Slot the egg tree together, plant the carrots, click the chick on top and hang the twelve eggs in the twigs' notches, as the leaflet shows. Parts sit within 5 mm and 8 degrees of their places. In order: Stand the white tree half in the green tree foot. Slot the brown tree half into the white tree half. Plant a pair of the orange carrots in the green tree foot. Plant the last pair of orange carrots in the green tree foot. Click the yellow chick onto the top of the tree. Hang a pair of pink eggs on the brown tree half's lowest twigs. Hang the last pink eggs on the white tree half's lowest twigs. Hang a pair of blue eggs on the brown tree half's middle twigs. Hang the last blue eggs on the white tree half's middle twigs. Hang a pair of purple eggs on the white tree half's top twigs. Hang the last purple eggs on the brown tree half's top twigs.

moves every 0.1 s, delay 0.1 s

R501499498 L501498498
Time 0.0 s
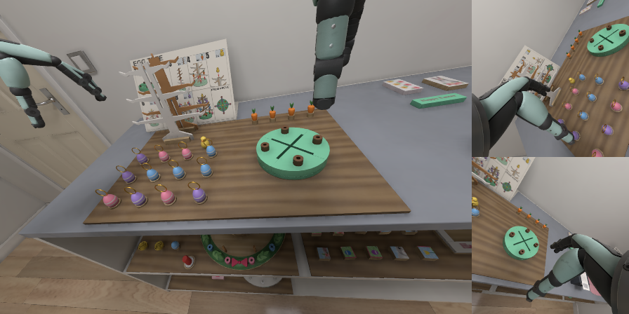C541 R517512285500600500545500589081t513490603i518589604m503590605e571492234 L424515314500600500455500411081t513510603i518411604m503410605e373526264 E529521

R500496498e499496498 L500496498
R499490497501500500500e497485490 L499490497501500500500e500493499
R499483495e496476485 L499483495e499486498
R499477495e495471484 L499477494e498479497
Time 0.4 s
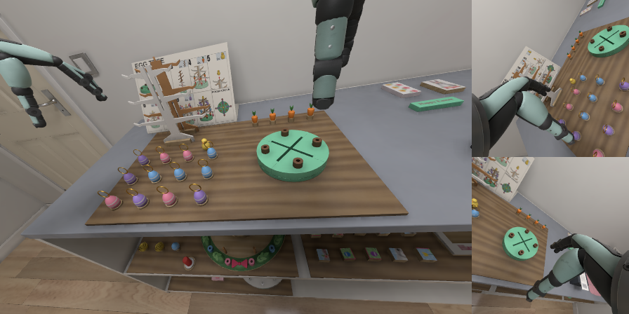C540 R518512286500600500545500589081t513490603i518589604m503590605e571489231 L424516315500600501455501411081t513510603i518411604m503410605e374526265 E529521

R500473496501500500500e494468484 L500473496e499474498
R501473497e493469485 L501472498e500473499
R501477499e494473489 L501475499501500500500e499475498
R501479500e495475492 L501479499e498476495
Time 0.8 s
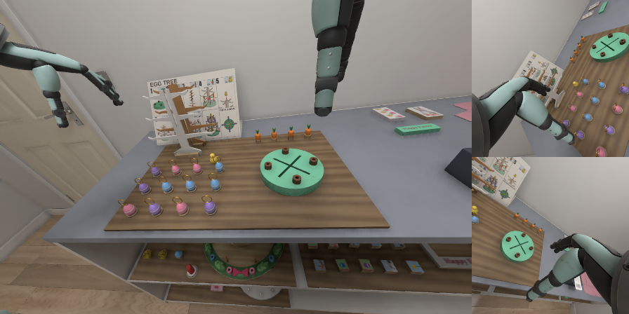C537 R522515292501600501546499589081t513490603i518589604m503590605e572489231 L429518323500600501454501411081t513510603i518411604m503410605e378529273 E529521

R501479500e495476492 L501479499e497475494
R501479498e495477493 L501478498e498476495
R501481498e496478494 L500479498e498477496
R501480499e495477494 L501480499e498476495
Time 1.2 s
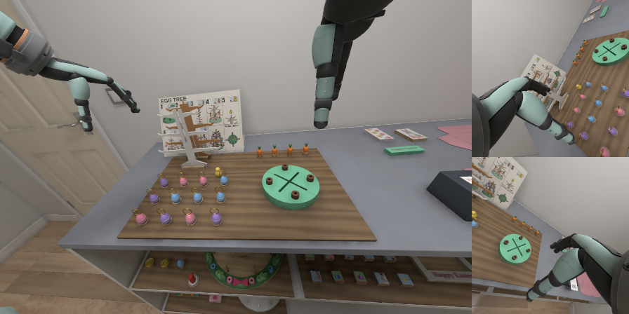C534 R526519299500600501547499588081t513490603i518589604m503590605e573491233 L433522330500600501453501412081t513510603i518411604m503410605e380531278 E529521

R501480499e494477494 L501479499e498475495
R501480499500500500500e494478494 L501479499e499475495
R501480499e494479495 L501480499500500500500e499476496
R501481500e495479495 L501481499e499477496
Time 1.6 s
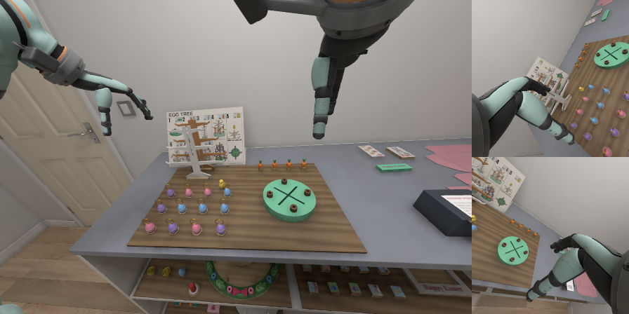C531 R529522305501600501547499588081t513490603i518589604m503590605e574493235 L436526336500600501453501412081t513510603i518411604m503410605e383532283 E529521

R501481500e495478495 L501480499e499476496
R501480499e494478495 L501479500500500500500e499475496
R501481499500500500500e494479495 L501480500e499475496
R502485500e495480496 L501484499e498478495
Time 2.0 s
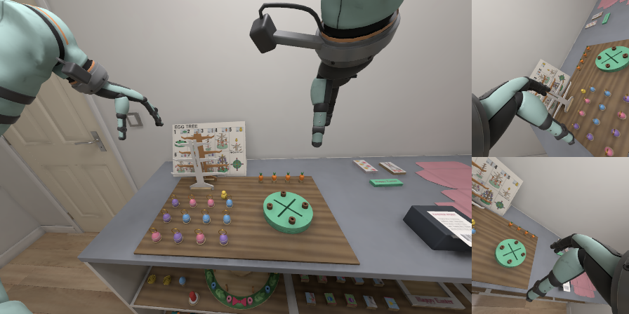C529 R533525311501600500547500588081t513490603i518589604m503590605e575494238 L440529343500600500453500412081t513510603i518411604m503410605e386533287 E529521

R502491501500500501500e497484498 L502490500500500500500e497483496
Re499492500
R501499499500500500500
hold
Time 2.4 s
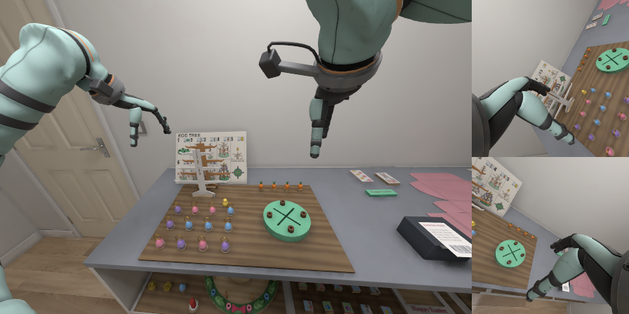C528 R535530314500600500547500588081t513490603i518589604m503590605e576495240 L442533346500600500452500412081t513510603i518411604m503410605e386534289 E529521

R501497499
hold
B501500501
B505497509
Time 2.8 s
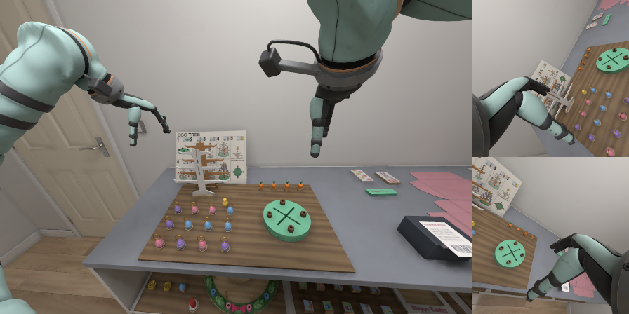C528 R535529314500600500547500588081t513490603i518589604m503590605e576495240 L442532346500600500452500412081t513510603i518411604m503410605e386534288 E529521

B514492523
B524487538
B533483551
L506499503 B539479560
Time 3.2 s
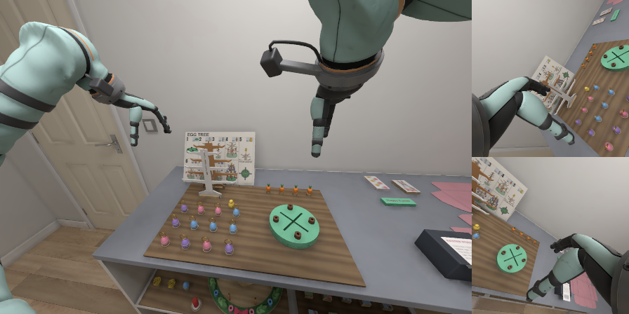C528 R535529315500600500548500588081t513490603i518589604m503590605e577495241 L442532346501600501452501412081t513510603i518411604m503410605e388534290 E529521

B542478566
B543478568
B542479566
B538481559
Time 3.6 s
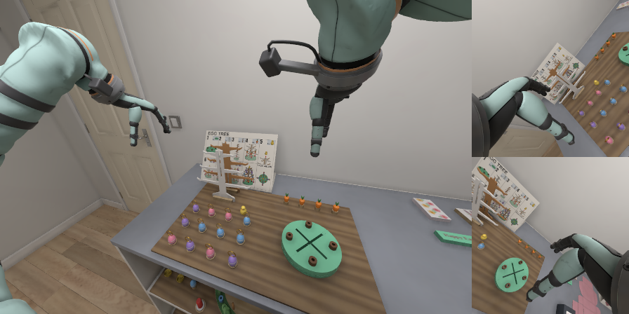C528 R534529315500600500548500588081t513490603i518589604m503590605e574495240 L441532346500600500452500412081t513510603i518411604m503410605e385534288 E529521

B531484548
B522488535
B511493519
hold
